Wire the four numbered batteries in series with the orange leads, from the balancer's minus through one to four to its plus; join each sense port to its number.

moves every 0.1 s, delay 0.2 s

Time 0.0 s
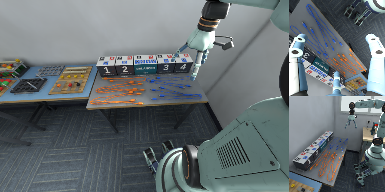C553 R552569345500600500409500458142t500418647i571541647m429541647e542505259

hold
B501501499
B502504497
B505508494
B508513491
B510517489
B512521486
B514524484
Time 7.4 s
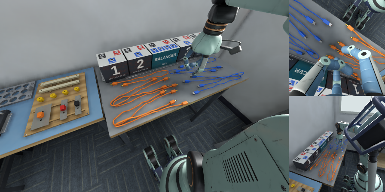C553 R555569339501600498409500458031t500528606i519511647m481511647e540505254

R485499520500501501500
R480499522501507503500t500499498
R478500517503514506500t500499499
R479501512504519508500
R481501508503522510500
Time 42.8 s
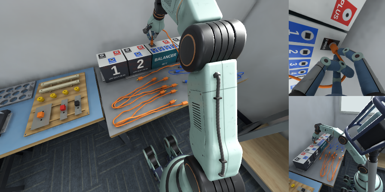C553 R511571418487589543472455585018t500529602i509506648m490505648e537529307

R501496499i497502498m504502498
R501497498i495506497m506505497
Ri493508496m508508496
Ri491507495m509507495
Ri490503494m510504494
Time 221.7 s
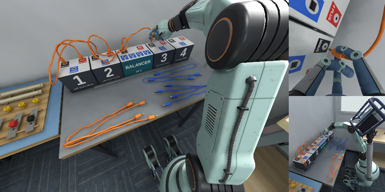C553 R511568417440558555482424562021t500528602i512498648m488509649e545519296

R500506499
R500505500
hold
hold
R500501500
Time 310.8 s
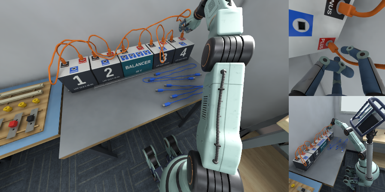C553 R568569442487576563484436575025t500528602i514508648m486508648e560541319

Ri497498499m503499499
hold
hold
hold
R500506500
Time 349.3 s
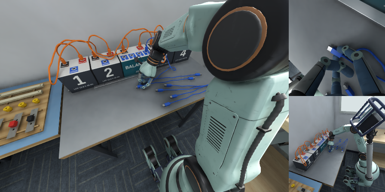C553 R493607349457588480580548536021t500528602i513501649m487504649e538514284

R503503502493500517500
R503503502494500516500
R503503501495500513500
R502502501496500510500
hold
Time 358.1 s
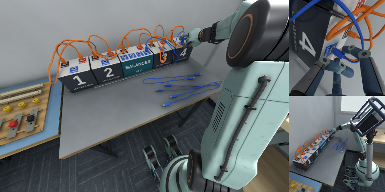C553 R565575422470553579493416554033t500528602i520511647m480512647e554517293

R499492502486502494500
R499493502487502494500
R499493503487502494500
R499492503487502494500
R499493503486502494500
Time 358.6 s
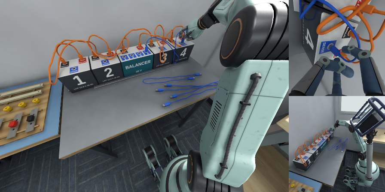C553 R564571422480574564487433574033t500528602i520511647m480512647e554520298

R499494503487502494500i500501500
R499495502489502496500
R498496501493501497500
R499498501496501498500
hold
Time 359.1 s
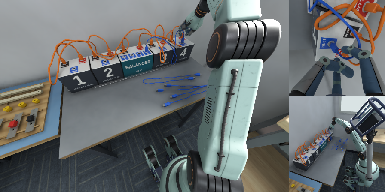C553 R564568423490589545484454588033t500528602i519510647m480512647e556531311

R500500500
hold
Ri491496500m508495500
Ri488494500m513492500
hold
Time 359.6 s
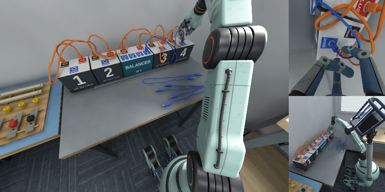C553 R564568423493591542484458589032t500528602i519510647m480512647e556534314

hold
hold
R500500500m502499499
hold
hold
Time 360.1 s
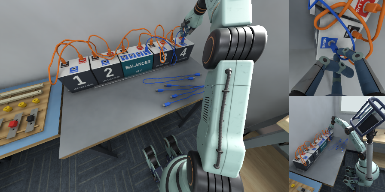C553 R564567423492591542484458589016t500528602i509505647m491505648e556534314

hold
hold
R500505500
R500510500
R500512500i497499499m503499498
R500514501i495498498m505497497
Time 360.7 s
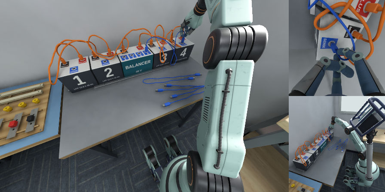C553 R564568423492591542484458589016t500528602i509505647m491505648e556533313

R500516501i494496497m507495496
R501518501i492493496m509492495
R501515501i491490496m511490495
Ri491487496m514488493
hold
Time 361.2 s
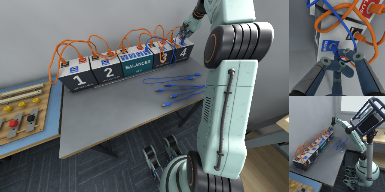C553 R564571423492590543484456588018t500528602i508507647m490507647e555531312

hold
R500511501
R500505501
R501500501
R501496500
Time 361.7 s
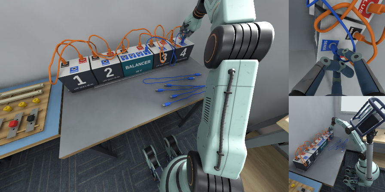C553 R564570423492590543484456588016t500528602i507505648m490505648e555531311

R500496499i500502498m504503498
Ri498507497m505506497
Ri499512497m507509495
Ri497510496m508507494
Ri498502499m505501497
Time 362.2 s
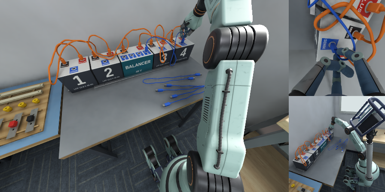C553 R564569423492591542484458589015t500528602i508505646m492506647e556533313

Ri498497501m501496500
Ri503498502m495497502
Ri510502501m488501501
hold
hold
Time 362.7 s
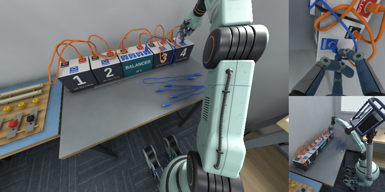C553 R564569423492591542484458589018t500528602i509507647m492508646e556533313

hold
hold
hold
hold
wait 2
R507497490
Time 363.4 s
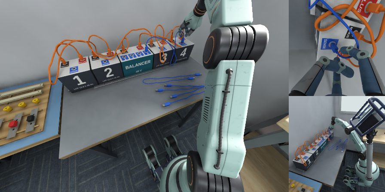C553 R564569423492591542484458589029t500528602i516509646m482510646e556533313

R515494478
R519493467499498498500
R518495465497495496500
R513499470493489492500
R507502477490484488500
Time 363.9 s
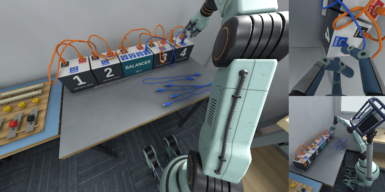C553 R570567412493591541481459589030t500528602i518510647m482510646e555525305

R503505480489482486500
R502506481489481486500
R501508481489481486500
R500509482490482486500
R500510481489482486500
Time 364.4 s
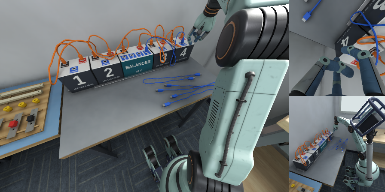C553 R574569400505597524447482583030t500528602i518510647m482510646e554522300

R499511481489481486500
R500512483490482486500
R500513483489482486500
R499514484489482486500
R499515485489481486500
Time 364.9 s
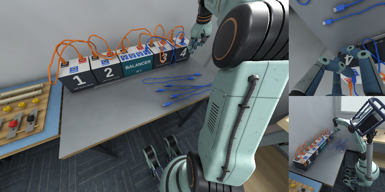C553 R575575389525596511421513560030t500528602i518510647m482510646e549519296

R500516485490481486500
R501517486490482486500
R501518487489482486500
R502519489489482486500
R503519491490482487500
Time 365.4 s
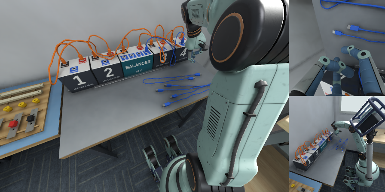C553 R576583381547588505414544524030t500528602i518510647m482510646e544517291

R504520493490482487500
R505520495493488491500
R506518497496493495500
R504511499
hold
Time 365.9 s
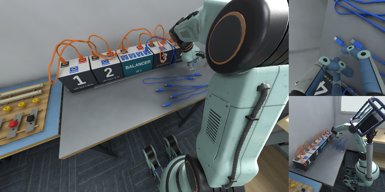C553 R578593377563577508423563491030t500528602i518510647m482510646e542516290

hold
hold
R508505500
R516510500
R521517500501501500500
R521521500
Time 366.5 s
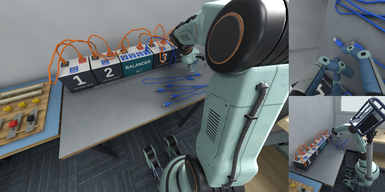C553 R580596377564577508424564490030t500528602i518510647m482510646e542516291

R516520501
R509517501
R503509500
hold
hold
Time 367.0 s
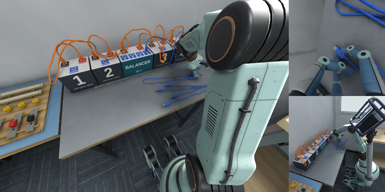C553 R589606377564577508424564491030t500528602i518510647m482510646e544518294

R500500500
hold
R500501500
R500502500
hold
Ri500501500
Ri501502500
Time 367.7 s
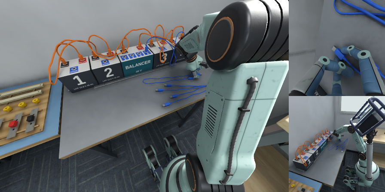C553 R590607377564577508424564491030t500528602i518510647m482510646e544519295

Ri501503500m500501500
R501500500i501504501m500502501
R500498500i501505501
R500496500m499503501
Ri502503501m500501500
Ri501499501m500499500
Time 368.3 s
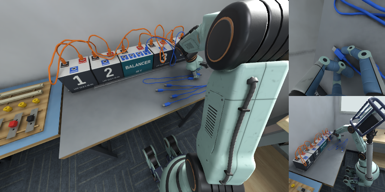C553 R590607377564577508424564491031t500528602i518511646m482511647e544518295

R500501500i500497500
Ri499497499
hold
hold
R500501500
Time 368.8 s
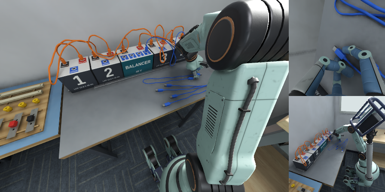C553 R590606377564577508424564491031t500528602i518511647m482511647e544518294

R500502500i500499500
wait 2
Rm500499499
hold
Ri496498500m503498499
Ri485492498m514492498
hold
Ri487493496m513493497
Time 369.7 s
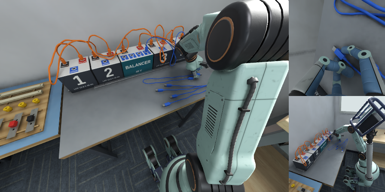C553 R590607377564577508424564491030t500528602i518510647m482510646e544518295

Ri480492492m519493493
Ri479493491m521495492
Ri480495491
Ri480497491m521498491
hold
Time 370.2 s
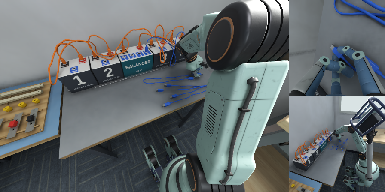C553 R590607377564577508424564491021t500528602i513502648m487502648e544518295

hold
R497487499
R494474498501502502500
R492467499505507509500
R491466500509511515500
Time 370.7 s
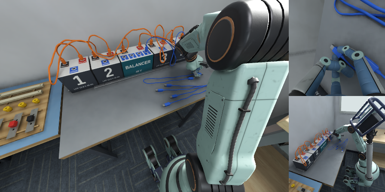C553 R589605377564577508424564491021t500528602i513502649m487502649e544518294

R489464502511513518500
R487465504511514519500
R485468505511514519500
R484469506511514519500
R483470507511514519500
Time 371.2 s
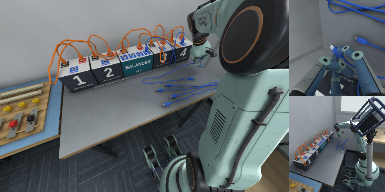C553 R583586378543590510410541516021t500528602i513502649m487502649e546514286

R482472508510513519500
R480472509510514519500
R479473510511514519500
R479476511511514518500
R478477512511514519500
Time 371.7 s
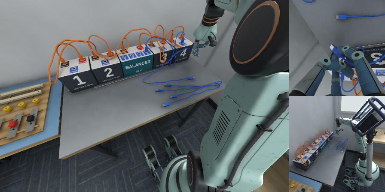C553 R572570382513597522411502545021t500528602i513502649m487502649e547512282

R477478513511513519500
R476479513511513519500
R474481513511514519500
R473483514512514519500
R473485515511513519500
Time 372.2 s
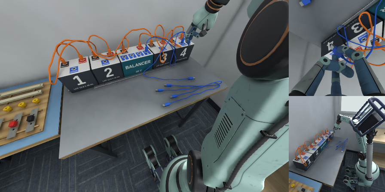C553 R558557389488590541431463562021t500528602i513502649m487502649e546510279

R472488516511513519500
R470491517510512516500
R466494519508510513500
R462505523505506508500
R464517523
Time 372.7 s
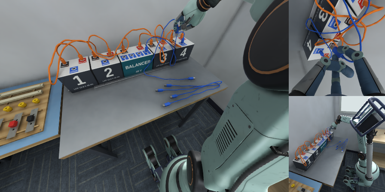C553 R542549398473573562467432565021t500528602i513502649m487502649e544509273

R474523517
R487523508
R495515502
R499505500
hold
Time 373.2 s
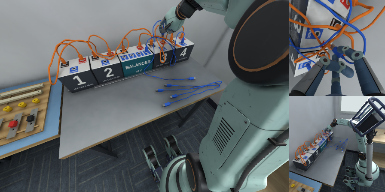C553 R527557408472569567475427564021t500528602i513502649m487502649e543511278

hold
hold
hold
hold
R501506500
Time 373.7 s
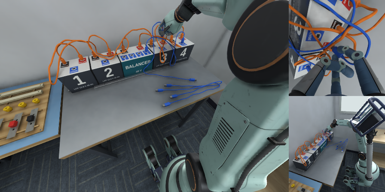C553 R527558408471569567475427564021t500528602i513502649m487502649e543511278

R501513499500500501500
R502519497500501501500
R504520495
R505517493
R505511493500501501500
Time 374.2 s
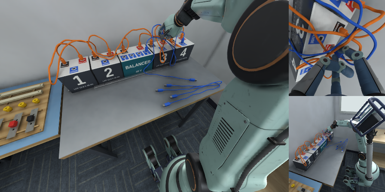C553 R527563407471568567476427564021t500528602i513502649m487502649e543510278

R503505496
R501502499500500500500
hold
hold
R499504499501501499500
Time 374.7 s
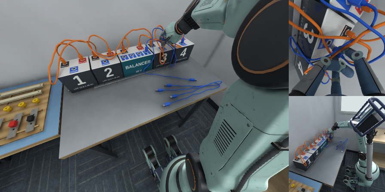C553 R529568405471568568477426564021t500528602i513502649m487502649e543510276

R499508499
R499509499501501499500
R500508500
R500506500
R500505500
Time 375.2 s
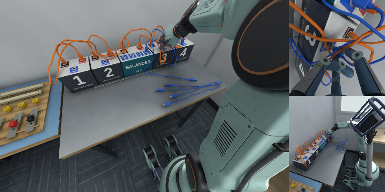C553 R529571404473567569477426563021t500528602i513502649m487502649e543510276

R500503500
hold
hold
R500505500
R500509500
R499511501
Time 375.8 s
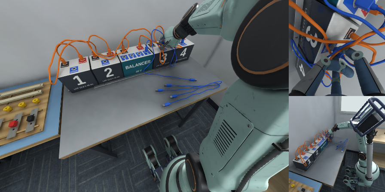C553 R529572405473567569477426563021t500528602i513502649m487503649e543510276

R499511501
hold
hold
hold
Ri508505500m492505500
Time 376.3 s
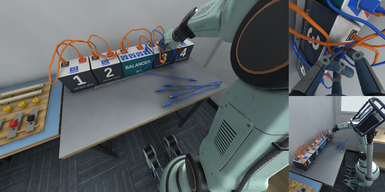C553 R529575404473566570477425562022t500528602i513505649m487507649e543510277

Ri513507500m487507500
Ri513507500m486507500
hold
Ri500500499m497501500
Ri496499498m502499499
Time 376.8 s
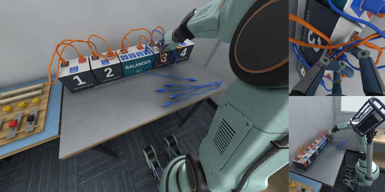C553 R528576404473567569477426563034t500528602i522511649m481511648e543510277

hold
Ri497499499m502499499
hold
hold
R499498501497499499500i499500499
R499495502494498498500
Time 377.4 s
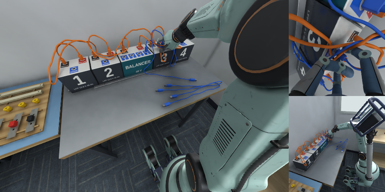C553 R529576405473567569477426563035t500528602i521512647m480513648e543510277

R499492503491498496500
R499491503489498495500
R499491503488498495500
R500490504488498495500m499500500
R500490504489498495500
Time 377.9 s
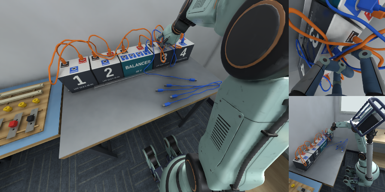C553 R528573405476578557470438572032t500528602i520511646m481511647e543512282

R499490504489498495500
R499492503491498496500
R499495502493498497500
hold
hold
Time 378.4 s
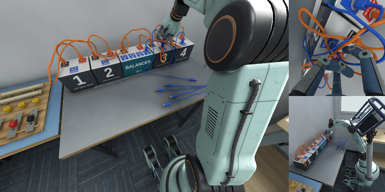C553 R528568406481590540463456582033t500528602i520512646m481511647e543518293

R500500500
hold
Ri491495500m509495500
Ri487492500m512493500
hold
hold
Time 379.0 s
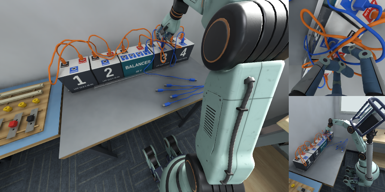C553 R528568406482591538462457582031t500528602i518511647m482510647e543519295

hold
Ri497498499m504498499
Ri495498498m506498498
Ri494497498m507497497
Ri492497497m508497496
